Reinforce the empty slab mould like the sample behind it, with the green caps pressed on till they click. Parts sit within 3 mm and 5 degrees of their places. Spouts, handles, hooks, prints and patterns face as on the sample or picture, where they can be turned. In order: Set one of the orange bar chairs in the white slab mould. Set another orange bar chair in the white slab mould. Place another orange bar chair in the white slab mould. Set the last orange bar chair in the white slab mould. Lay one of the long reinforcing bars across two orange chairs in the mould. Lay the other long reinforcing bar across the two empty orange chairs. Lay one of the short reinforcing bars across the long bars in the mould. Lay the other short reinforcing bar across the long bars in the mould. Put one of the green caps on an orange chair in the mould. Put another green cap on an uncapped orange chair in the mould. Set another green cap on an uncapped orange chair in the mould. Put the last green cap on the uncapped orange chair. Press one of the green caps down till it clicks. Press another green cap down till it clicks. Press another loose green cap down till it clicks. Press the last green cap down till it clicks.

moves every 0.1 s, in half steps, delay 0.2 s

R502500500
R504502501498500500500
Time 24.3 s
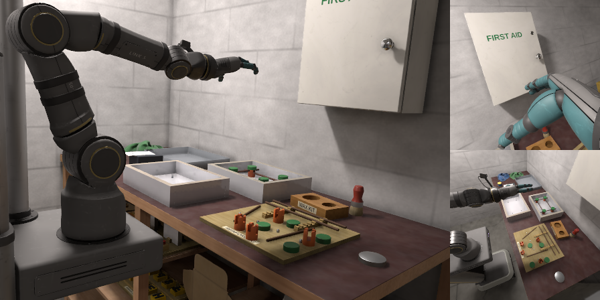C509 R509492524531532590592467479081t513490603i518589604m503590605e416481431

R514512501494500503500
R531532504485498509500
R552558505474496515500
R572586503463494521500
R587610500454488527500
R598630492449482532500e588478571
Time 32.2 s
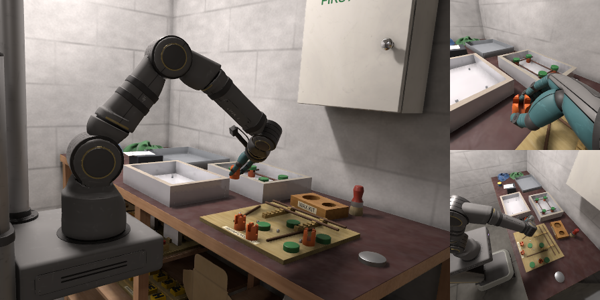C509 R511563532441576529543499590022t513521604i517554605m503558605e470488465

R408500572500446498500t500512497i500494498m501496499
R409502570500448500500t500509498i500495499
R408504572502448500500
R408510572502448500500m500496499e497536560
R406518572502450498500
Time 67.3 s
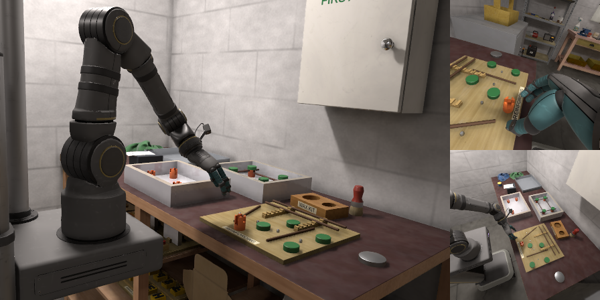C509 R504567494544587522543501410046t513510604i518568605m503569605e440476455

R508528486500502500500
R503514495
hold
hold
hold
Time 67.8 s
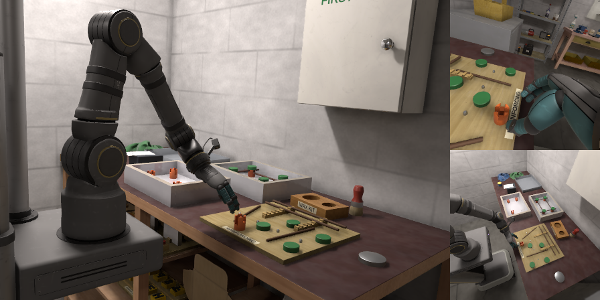C509 R508575487545587520540501408046t513510604i518568605m503569605e443477458

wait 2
R518508507
R533522514500500498500
R544542520
R544560520
R531562515
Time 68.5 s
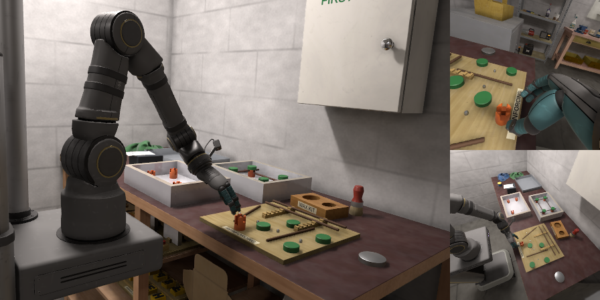C509 R510576487545587520540501408046t513510604i518568605m503569605e445478460

R518554507
R507534503
hold
hold
hold
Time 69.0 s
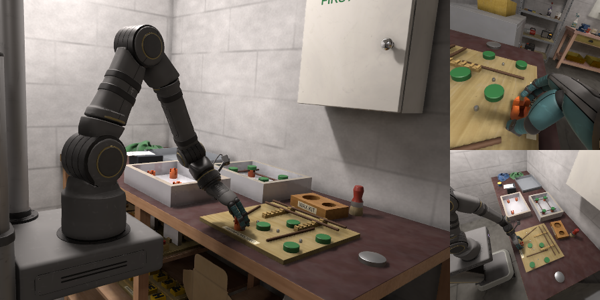C509 R516586490546587520540500408046t513510604i518568605m503569605e453482471

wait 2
Rt500503500i500497500m500497500
Rt500505500i500495500m500495500
Ri500495500m500495500
Rt499504500i500495500m500495500
Rt499504500i500495500m500495500
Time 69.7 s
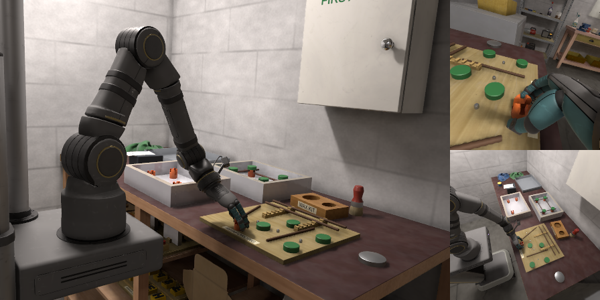C509 R516587490546586520540500408040t513513604i518565605m503565605e454483471

Rt500504500i500495500m500495500
Rt500504500i500495500m500495500
Rt500504500i500495500m500495500
Rt500504500i500495500m500495500
Rt500499500i500497500m500499500
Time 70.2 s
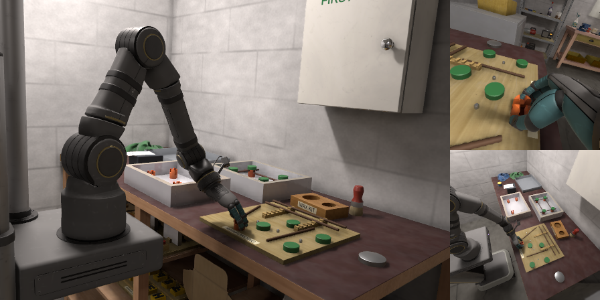C509 R516587490546586520540500408028t513518604i518558605m503558605e454483471

Rt500505499i500498499m500499499
Rt501511497i500495498m500498498
Rt501516496i499493497m500496498
Rt501514497
Rt500508499i499494499
Rm501496499
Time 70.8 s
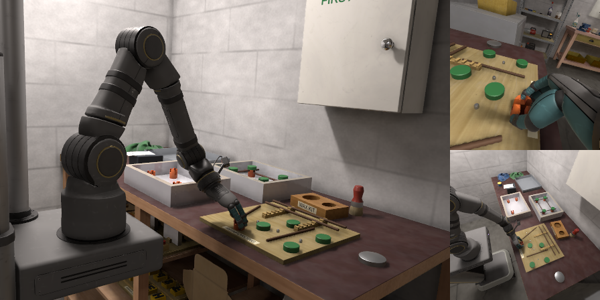C509 R516587490546586520540500408024t513520604i518556605m503557605e454483471

Ri500494499
Rt500509498
hold
R502490500
R502472500
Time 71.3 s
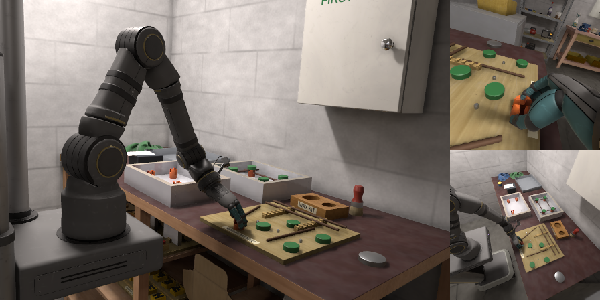C509 R516587490546586520540500408024t513519604i518555605m504556605e454483471

R502446500
R500418502
R495402517498496500500
R484400544498488500500
R474418570498478500500
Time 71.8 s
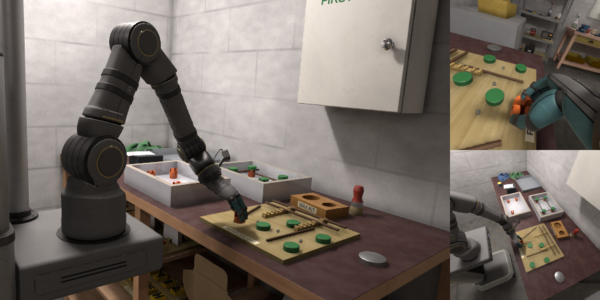C509 R516581490546586520540500408024t513519604i518555605m504556605e450480467

R469440585500464500500
R470462591500456500500
R470476589500450500500
R472486589500446500500
R472492589500446500500
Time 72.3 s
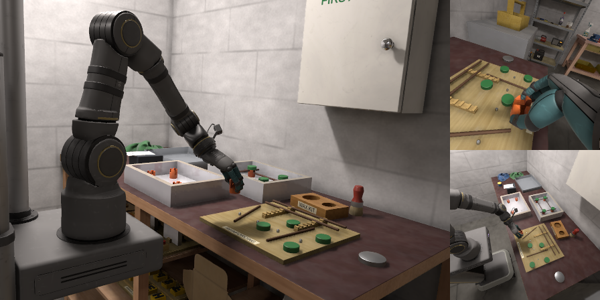C509 R511565503542587527554499416024t513519604i518555605m504556605e443477459

R472496589500446500500
R472498589500446502500
R472498589500446502500
R470498589500446502500
R470498589500446500500t501511497
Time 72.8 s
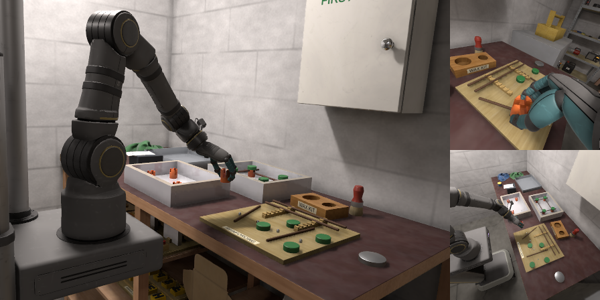C509 R505563521530587539580499441024t513519604i518555605m504556605e442477460

R472500589500446500500t501510498
R472500589502446500500t501511498i500493498
R472500589502446500500t501513497m500496499
R472502589500446500500i500492498
R472504589500446500500
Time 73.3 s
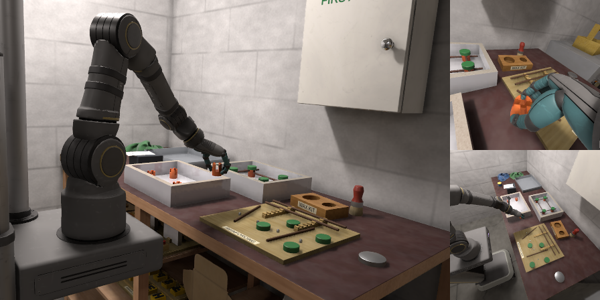C509 R499563539513587547596499474024t513519604i518555605m504556605e443478463

R474510590500448502500m500495499
R472514591500448502500
R472526591500452502500e522524553
R470540591500458500500
R476550578502470500500
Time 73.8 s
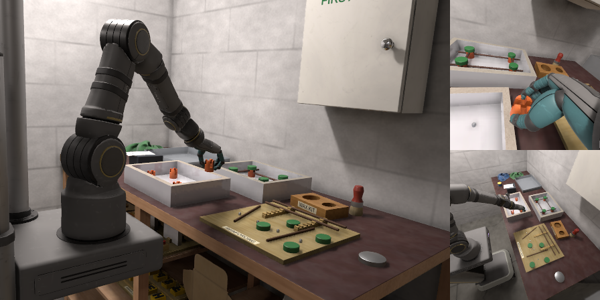C509 R492565557495587549600500510024t513520604i518555605m503556606e447480469

R482554556502482500500
R491544530
R496528513t501511498i499494498m500496498
Rt501509499i499495499m500497499
hold
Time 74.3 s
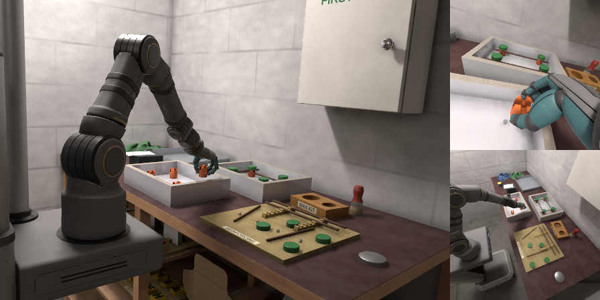C509 R487574571486587547595500530024t513520604i518555605m503556606e450486480

Rt501509498
hold
R500500500
R498508509496500501500
R493518520494500499500
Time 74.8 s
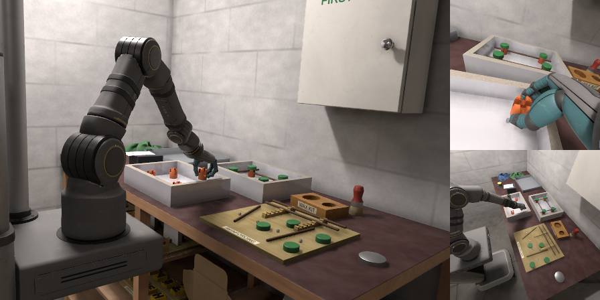C509 R487576572486587547595500530024t513520604i518556606m503556606e450487481

R492532522491500498500
R493542520
R496540511
R499534504
R500528500
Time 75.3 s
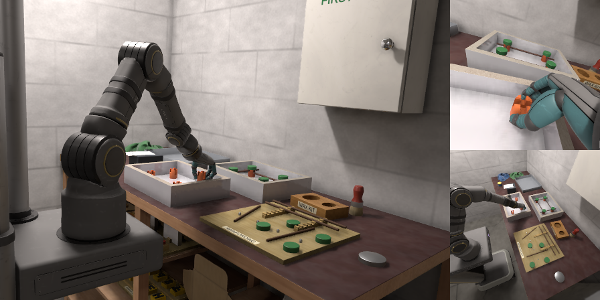C509 R486580575486589544595500530024t513520604i518556606m503556606e451490485

R500524498
hold
R502508500
hold
R502502500t500510498i500493498m500496499
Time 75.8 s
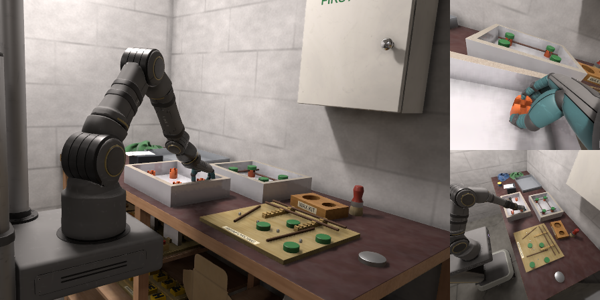C509 R485586575487589543595500530024t513519604i518556606m503556606e451493489

Rt500512497
Rt500513497i499492497m500495498
R502502500498500500500t500507499i499496499m500498499
Rt500499500i500500501m501500500
Ri500501500m500501500
Rt500498500i500502500m500502500
Rt500498500i500503500m500503500
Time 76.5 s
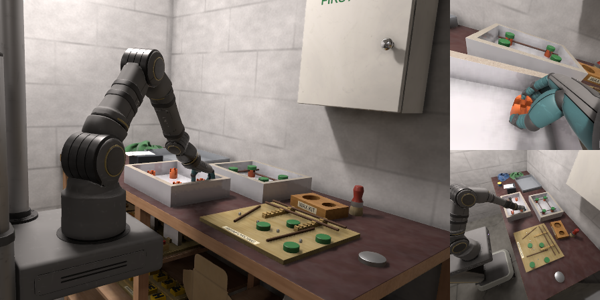C509 R485586575487589543595500530025t513519604i518556606m503556605e451493489

Rt500497500i500503500m500503500
Rt500492500i500510500m500509500
Ri500510500m500510500
Rt499496500
Rm500503500
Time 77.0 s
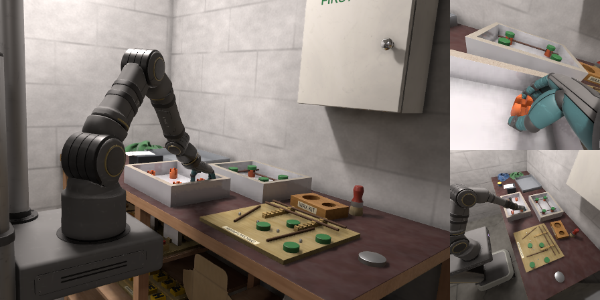C509 R485586575487589543595500530034t513514604i518561606m503561605e451493489

hold
hold
R502490498
R502476498
R502458498
R502440498
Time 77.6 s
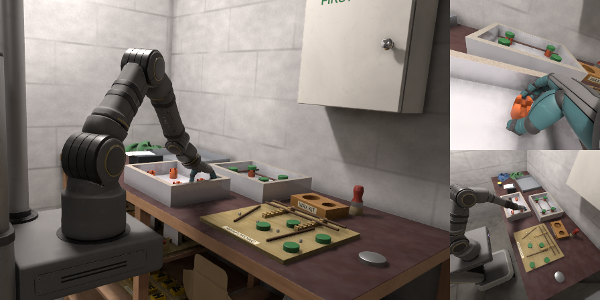C509 R485586575487589543595500530046t513510604i518568606m503568605e451493489

R500434498
R500438500
R502454500
R502474500
hold
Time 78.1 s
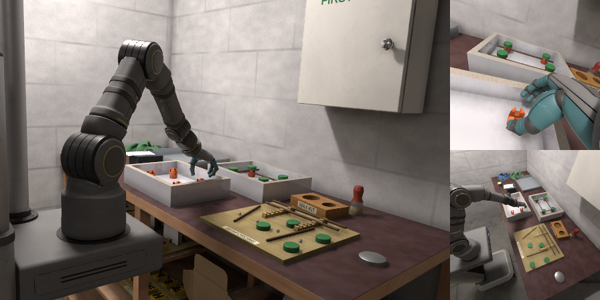C509 R485575575487589543595500530046t513510604i518568606m503568605e451489484

hold
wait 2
Rt500498500i499503500m500496499
Rt500492501i498510501m500485491
Rt500484500i496514500m501473476
Rt500483499i496516498m502473464
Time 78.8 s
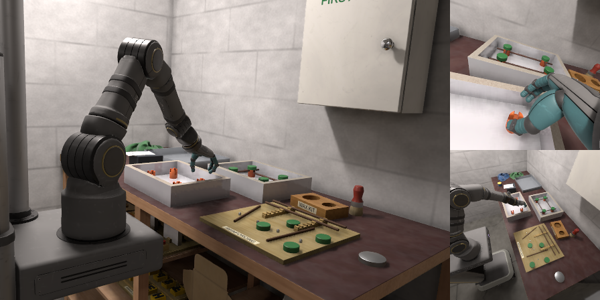C509 R485573575487589543595500530046t513510604i518569606m503568605e451488482

Rt500487498i497511497m501485469
Rm501495481
hold
Rm500499497
hold
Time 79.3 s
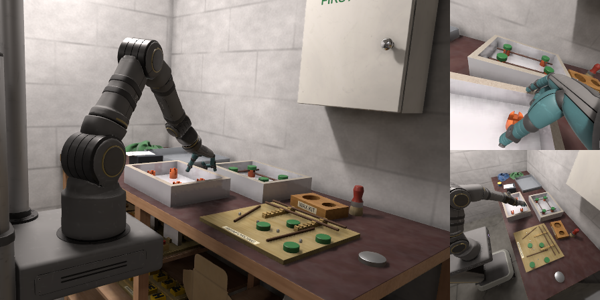C509 R485573575487589543595500530060t512490604i513588604m505537566e451488482

Rm500500499
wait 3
R502496500i500498501
R502480500t500506501i499490498
R501464496t501509500i500483490
R509454480t500512495i500484487
R515456459500500498500t500513488i501489489
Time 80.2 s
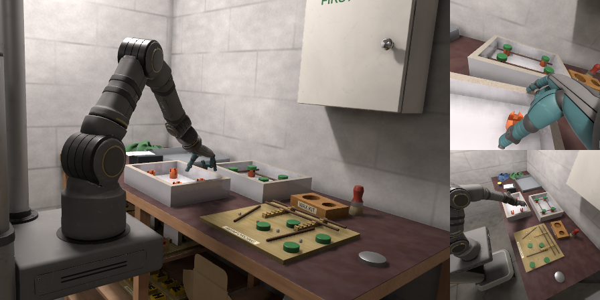C509 R485572575486589543595500530058t512491604i513585604m505537562e451488482

R529464425496496491500t500511488i501490496
R538474399493492483500t500510491i501490499
R546482375487488474500t501511496i501489500
R550490365482486467500t501510498i500495500
R553494360479484461500t501511499i500496500
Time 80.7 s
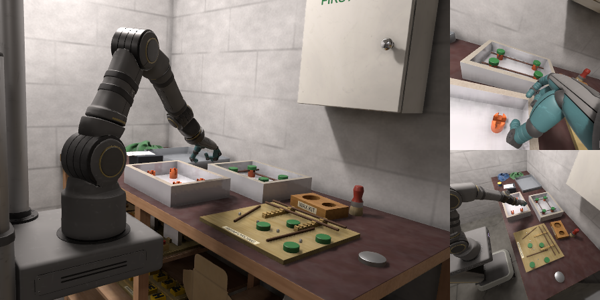C509 R489564566490590542595497531027t513510592i514563592m505537562e449482473

R557498359478482459500t500500499i500499499
R566500364478482459500t500499499i501496498m500500498
R578502372478482459500t500498500i500498500m501500500
R596502391478482457500t500502501i500499501m500500501
R613502410478482459500t501504500m500500501
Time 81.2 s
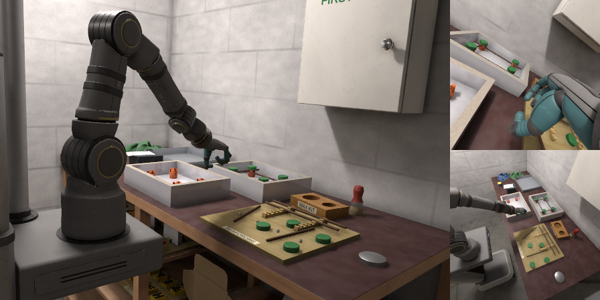C509 R500563539509595530588478543015t514519590i515556591m505537562e442477458

R630502435481484465500t501505500
R642502455485488474500t500502499i500498499
R649506470491492483500t500504499i501495498m500500498
R652512476t500499500i500499500m499500500
R650526476t500501501i500502501m500500501
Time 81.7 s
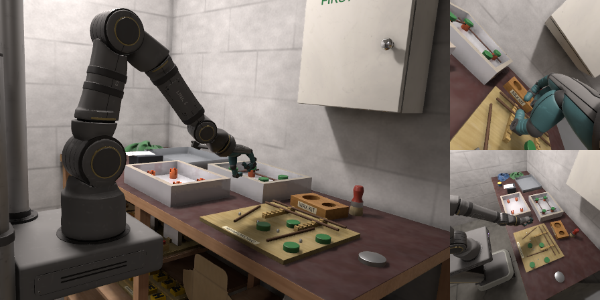C509 R523563521531593520575464556010t515523590i515554592m505536562e446477457

R644540477m500500501
R625560481
R599574486
R564576492
R536566495
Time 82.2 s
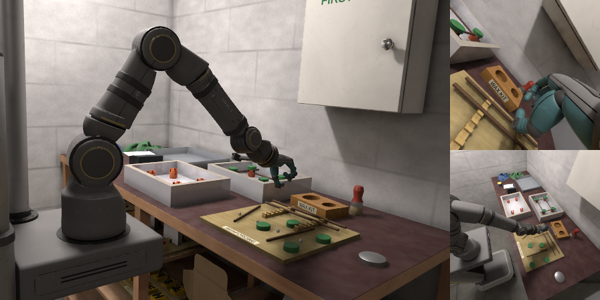C509 R552569517533593518573463558009t514524591i515555592m505536562e466485462

R514542499
hold
hold
hold
R500500500
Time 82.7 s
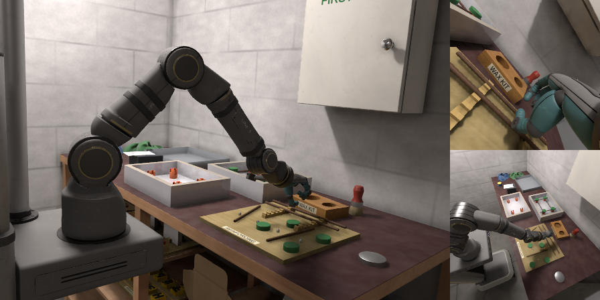C509 R560580515534592518573462558009t514524591i515555592m505536562e476493464

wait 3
R500500500
hold
hold
R500516502
R500532502
R500546502
R500548502
R500542500
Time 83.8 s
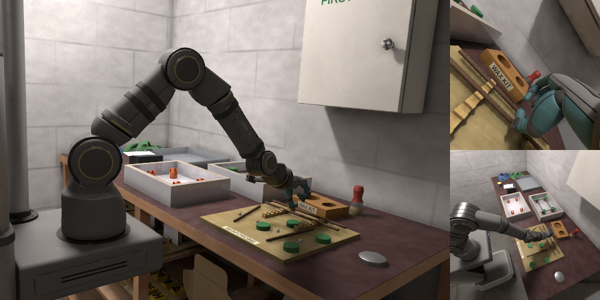C509 R560582516534592518572462558009t514524591i515555592m505536562e477494465

R500534500
hold
R500510500
hold
hold
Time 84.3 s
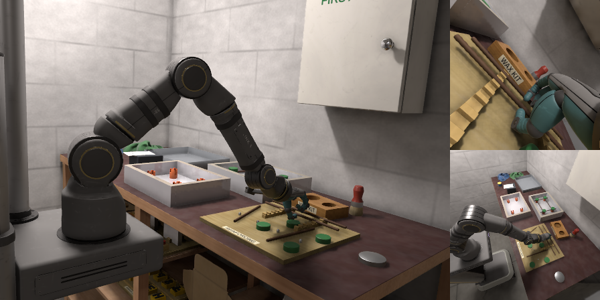C509 R560590516534592518572462558009t514524591i515555592m505536562e481498467

Rt500503500i500497500
Rt500505500i500495500
Ri500495500
Ri500495500
Rt501499500i501495500
Rt501496500i501495500
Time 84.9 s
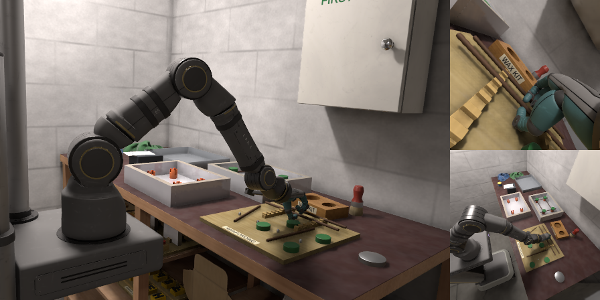C509 R560591516534592518572462558003t514528591i515551592m505536562e481498467

Rt500496499i501495499
Rt500501499i500499499
Rt500505498i500498498m500500499
Rt500506498i500497498m500500497
hold
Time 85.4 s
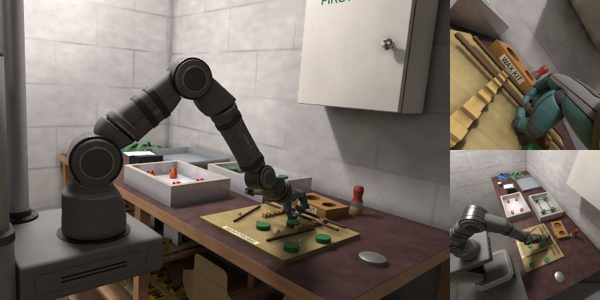C509 R560591516534592518572462558002t515526590i516545592m505536562e481498467

Ri501496498m500500497
Rm500500497
hold
Rt500504499m500500497
hold
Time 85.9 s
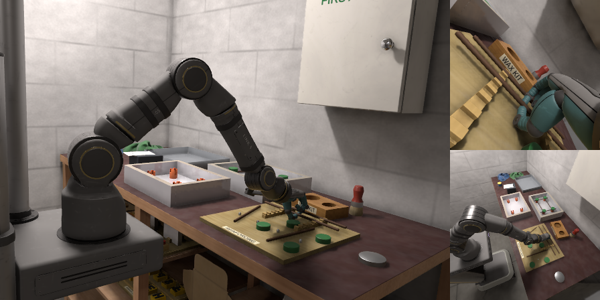C509 R560591516534592518572462558000t515529590i516545591m505537558e481498467

hold
R500490500m500500498
R500478500
R500460500
R500444498m500501499
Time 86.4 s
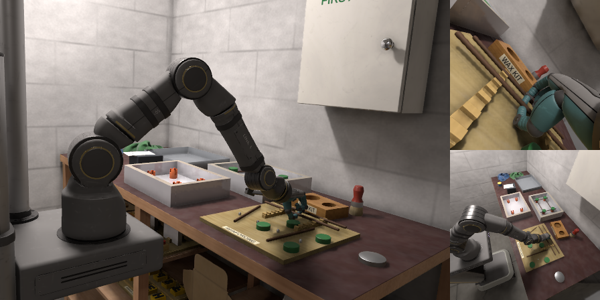C509 R560590516534592518572462558000t515529590i516545591m505537555e481498467

R500422500
R498404502
R494382511498500500500
R488370523498500502500
R476368545496500503500
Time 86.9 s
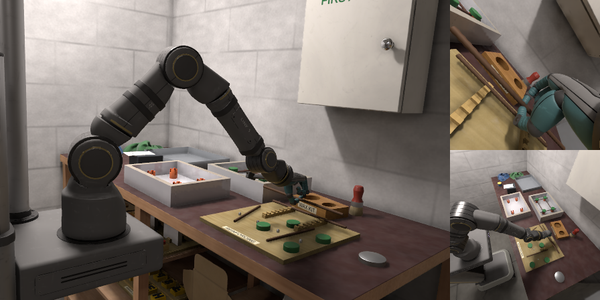C509 R560577516534592518572462558000t514529590i516545591m505537553e476492464

R464376568497500505500
R448398593495500505500
R437422611495500507500
R432450625495500507500
R427470632495500507500
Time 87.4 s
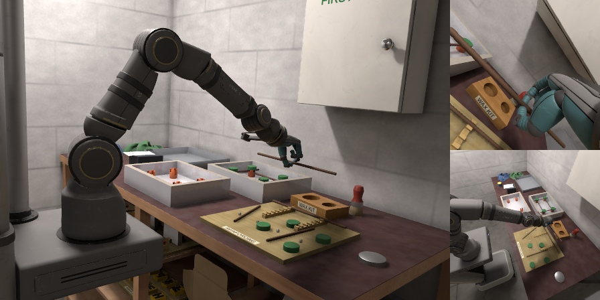C509 R554554527531594516573465558000t514529590i516545591m505538553e465484462

R423484632495500507500
R418492629493500505500e468520569
R409496625493500505500e471522562
R404498620495502505500
R395498611495502507500
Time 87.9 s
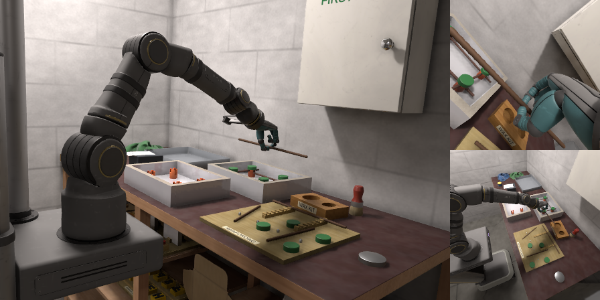C509 R539549553527596512575471560000t514529590i516545591m505538553e456485475

R387498602495500507500t502504498
R379498592495500507500
R371500583495500507500
R365500572495500507500
R361502562493500507500
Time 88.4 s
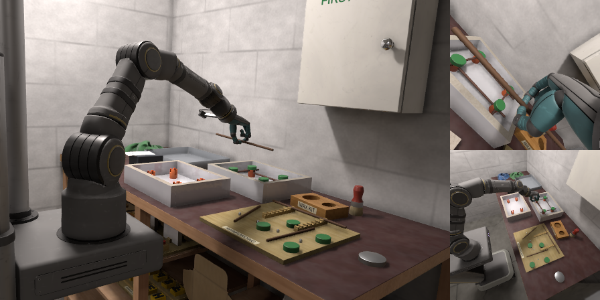C509 R517549574523597508577477560000t515529590i516545591m505538553e450490486

R360510557493500507500
R364524554493500507500
R371548550495500507500
R382570546495500507500
R405592538497500507500
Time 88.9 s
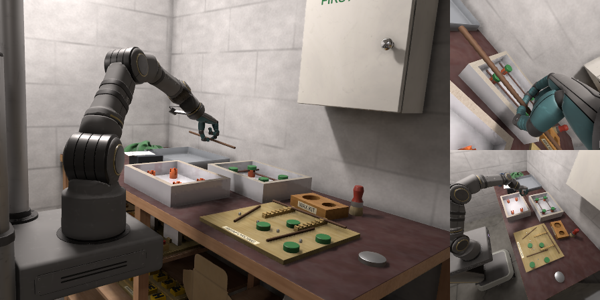C509 R489551586518598504578483561000t516529590i516545591m505538553e441493492

R428604528497500505500
R454604517
R473594509498500502500
R487574505
R496556501
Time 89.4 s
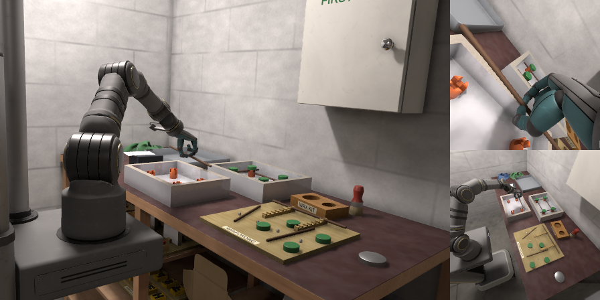C509 R473569593515599501578487561000t516529590i516545591m505538553e434501500

R500534498
hold
hold
hold
hold
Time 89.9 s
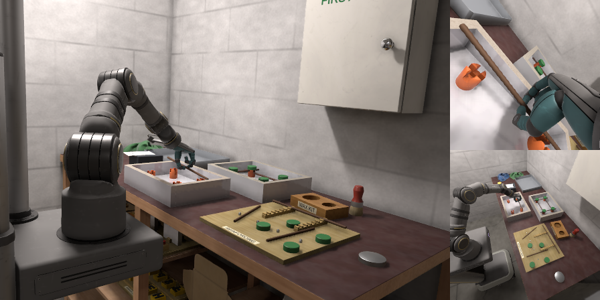C509 R471579593514599501578488561000t516529590i516545591m505538553e433505503

hold
hold
R502496500
hold
hold
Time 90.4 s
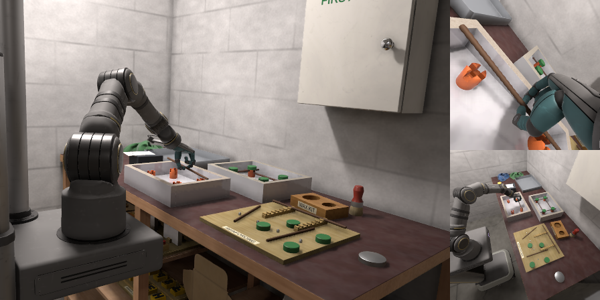C509 R471579593514599501578488561000t516529590i516545591m505538553e433505503

hold
R504512497493500493500
R504524497486500488500
R504534497486498488500
R502532498
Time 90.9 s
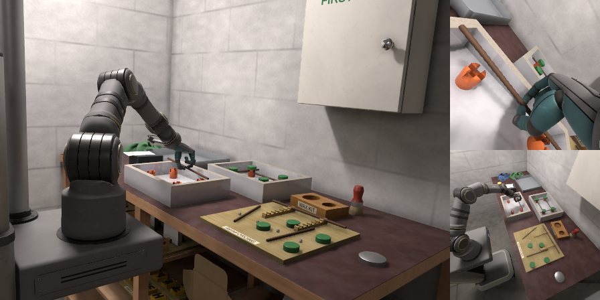C509 R472579593516599500578488561000t516529590i516545591m505538553e433506503

R502530498
R502528498
R502528500
R502526500
R502520498
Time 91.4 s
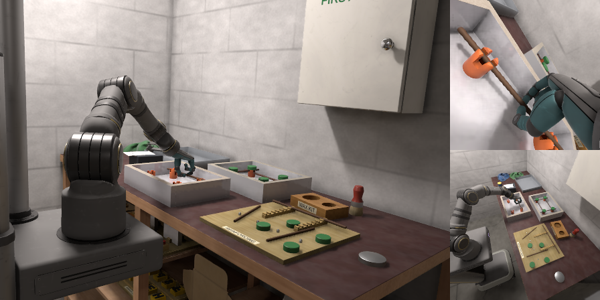C509 R472586593520598495577488562000t516529590i516545591m505538553e432510506

hold
hold
hold
hold
hold
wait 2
